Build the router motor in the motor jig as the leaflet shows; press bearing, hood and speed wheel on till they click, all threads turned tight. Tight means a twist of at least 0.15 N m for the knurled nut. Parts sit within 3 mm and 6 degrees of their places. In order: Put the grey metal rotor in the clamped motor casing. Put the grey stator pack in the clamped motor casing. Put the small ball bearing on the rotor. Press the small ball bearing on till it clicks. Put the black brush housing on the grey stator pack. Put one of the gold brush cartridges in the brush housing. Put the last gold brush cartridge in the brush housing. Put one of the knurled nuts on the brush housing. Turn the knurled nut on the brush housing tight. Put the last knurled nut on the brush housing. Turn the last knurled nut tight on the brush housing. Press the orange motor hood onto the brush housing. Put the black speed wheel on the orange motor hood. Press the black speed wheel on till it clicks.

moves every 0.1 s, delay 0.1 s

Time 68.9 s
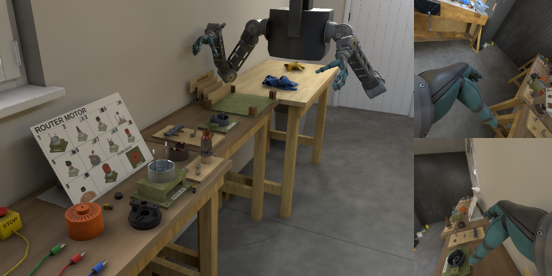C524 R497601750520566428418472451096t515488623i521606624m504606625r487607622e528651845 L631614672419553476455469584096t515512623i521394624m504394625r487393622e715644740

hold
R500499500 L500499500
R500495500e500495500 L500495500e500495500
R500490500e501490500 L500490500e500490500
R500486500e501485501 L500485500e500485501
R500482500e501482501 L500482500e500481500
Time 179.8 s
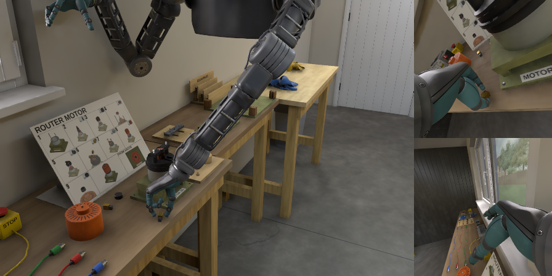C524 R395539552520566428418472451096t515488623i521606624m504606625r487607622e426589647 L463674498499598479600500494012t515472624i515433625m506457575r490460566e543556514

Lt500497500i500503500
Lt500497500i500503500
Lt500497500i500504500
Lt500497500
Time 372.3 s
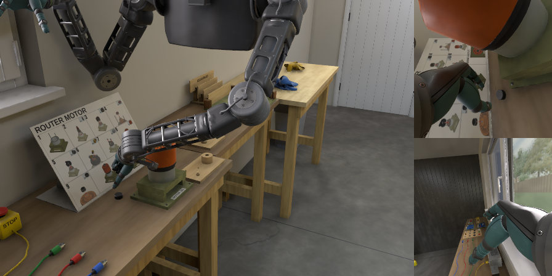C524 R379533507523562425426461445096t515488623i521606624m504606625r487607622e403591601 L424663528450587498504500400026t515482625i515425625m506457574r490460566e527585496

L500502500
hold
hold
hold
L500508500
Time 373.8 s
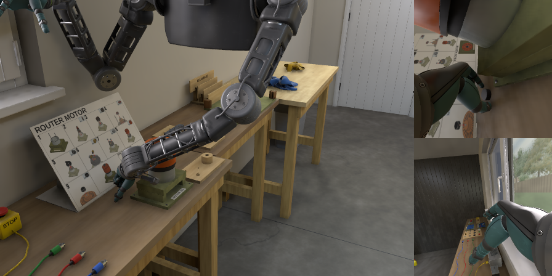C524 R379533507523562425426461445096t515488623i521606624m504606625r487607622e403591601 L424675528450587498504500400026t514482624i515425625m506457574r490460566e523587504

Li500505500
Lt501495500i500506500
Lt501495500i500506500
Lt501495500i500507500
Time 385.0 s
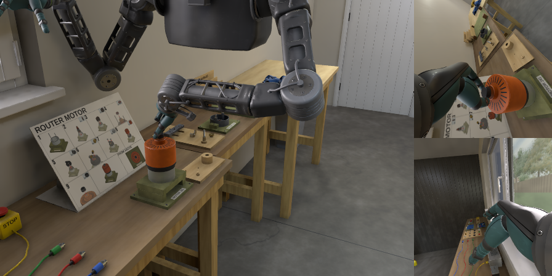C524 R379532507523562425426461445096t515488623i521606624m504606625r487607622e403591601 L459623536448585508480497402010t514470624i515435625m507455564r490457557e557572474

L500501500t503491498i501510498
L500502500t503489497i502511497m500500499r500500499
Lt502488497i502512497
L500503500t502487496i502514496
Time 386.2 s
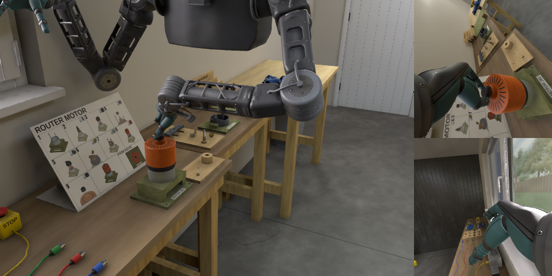C524 R379532507523562425426461445096t515488623i521606624m504606625r487607622e403591601 L459624536448585508480497402009t515469623i515435625m507455563r490457556e557572475

Lt500503500i500497500
Lt500505500i500496500
Lt500509500i500493499m500501505r500502504
Li500494500m500502507r500501505
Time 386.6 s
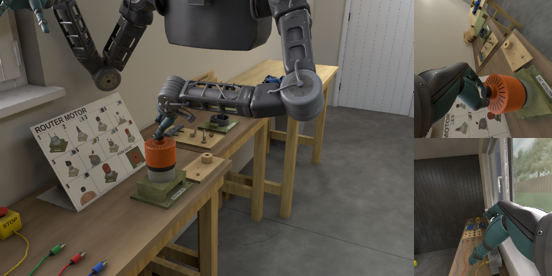C524 R379532507523562425426461445096t515488623i521606624m504606625r487607622e403591601 L459625536449585508480497402014t515472624i515431626m507455563r490457556e557572475

Lt500504501i500497500m499501509r500501505
L500499500r500501506
L500493500m500499504
L500487500t501500500e499493495
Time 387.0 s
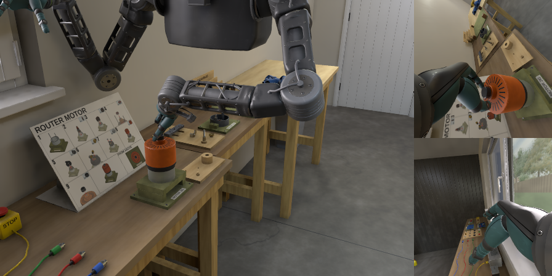C524 R379532507523562425426461445096t515488623i521606624m504606625r487607622e403591601 L459624536449585508480497402023t514479624i515426625m506457572r490459562e557572475

L502484499503500503500e507493495
L506483497507500506500r500500501
L509483496511500508500
L509484495513501509500
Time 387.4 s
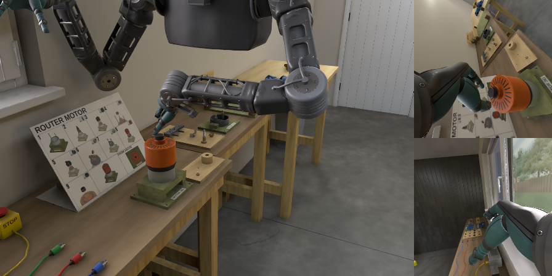C524 R379533507523562425426461445096t515488623i521606624m504606625r487607622e404590601 L460618535445583512480501402023t515479624i515426625m507456574r490460565e561570473

L509486494513500510500
L509487495512500509500
L507489496511500508500
L505491497509500507500
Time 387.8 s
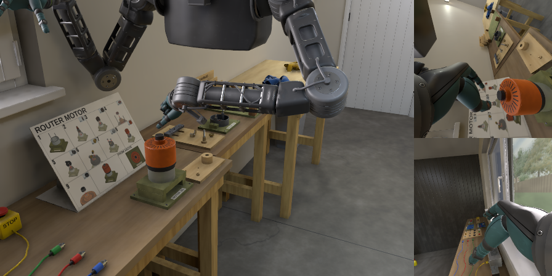C524 R379533507523562425426461445096t515488623i521606624m504606625r487607622e404590601 L464611534435571526478516404023t515479624i515426625m507456574r490460566e573571476

L504494498506500504500
L502496499503500502500
L500498499501500501500
hold
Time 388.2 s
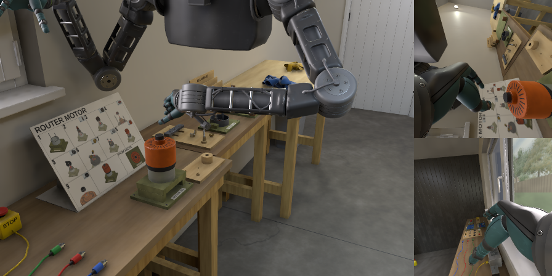C524 R379532507523562425426461445096t515488623i521606624m504606625r487607622e404590601 L465608533430563533477523405023t515479624i515426625m507456574r490460566e578572478

hold
hold
Lt515494500i500492500m499501504r500500501
Lt540475493i502466496m498492530r500501516
Lt550455478i505447485m496449551r497475548
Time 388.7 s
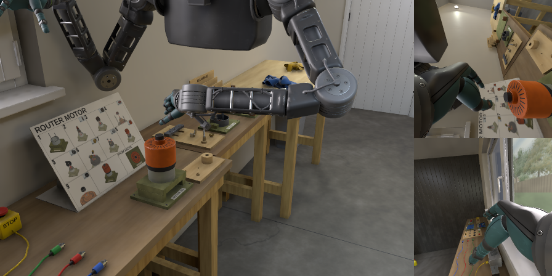C524 R379532507523562425426461445096t515488623i521606624m504606625r487607622e404590601 L465608533430563533477523406022t524476625i515421626m506457577r490460567e578572478

Lt536440462i508448477m498404532r493423547
Lt502438455i509466478m500406500r493402516
Lt491461469i507483485r496426486
Lt487483489i504495496m501483488r499469482
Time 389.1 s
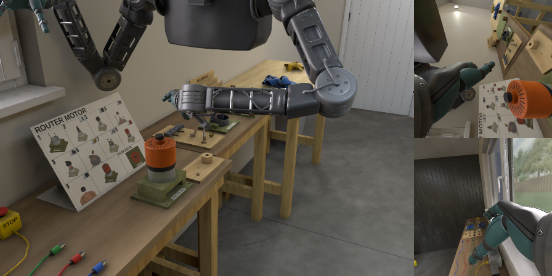C524 R379532507523562425426461445096t515488623i521606624m504606625r487607622e404590601 L465608533430563533477523406030t569406579i524362603m504361615r483376614e578572478

Lt497501502i498506507m500500499r500490491
Lt495512510i491538525m499543517r501519512
Lt489526513i491570527m500588501r503566515
Lt477538508i495579514m502592465r506594483
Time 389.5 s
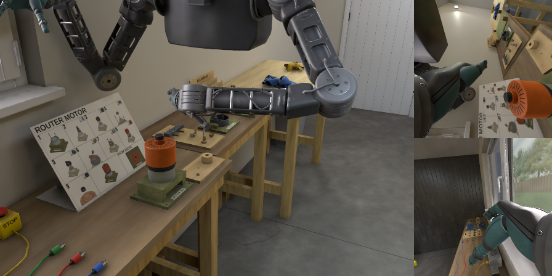C524 R379532507523562425426461445096t515488623i521606624m504606625r487607622e404590601 L465608533430563533477523406010t557406583i520382618m503380622r483372611e578572478

Lt467544496i499553502m503556454r506573450
Lt475532492
Lt487517495i500506499
Lt495505498m500501494r500500494
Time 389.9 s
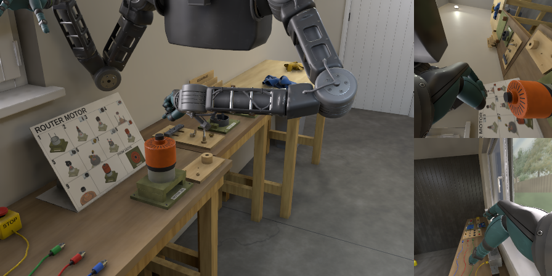C524 R379532507523562425426461445096t515488623i521606624m504606625r487607622e404590601 L465608533430563533477523406000t525452582i517447626m506456580r490460570e578572478

L500502500t497503499i501505499m500500495
L496509502i500503499
L491517505i500503499
L488523507501500500500i500501500
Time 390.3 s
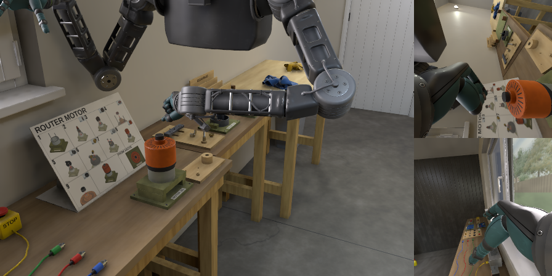C524 R379533507523562425426461445096t515488623i521606624m504606625r487607622e404590601 L464610533430563533477523406000t521456581i517451625m506456575r490460567e577573479

L489526506
L493524503
L498519500e496504503
L501514499
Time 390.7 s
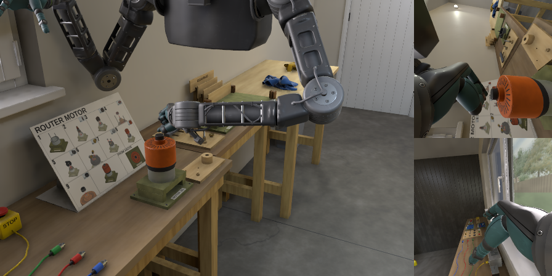C524 R379532507523562425426461445096t515488623i521606624m504606625r487607622e404590601 L460620535430563534477524406000t521456580i517453624m506456574r490460567e572578482

L501510499
L501510499499500499500
L502512500
L502512500
